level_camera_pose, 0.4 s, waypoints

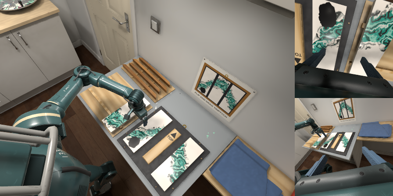R 74 652 -150, 24 48 85, 94 12 -33, 110. L -56 866 445, 0 100 -1, -65 0 76, 110. Base. Camera 958, 0 83 56, 100 1 0
R518663212524548585594512467110 L486717361500600499435500576110 B500500500

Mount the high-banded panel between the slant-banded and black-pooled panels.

L466721378500600500435500576110
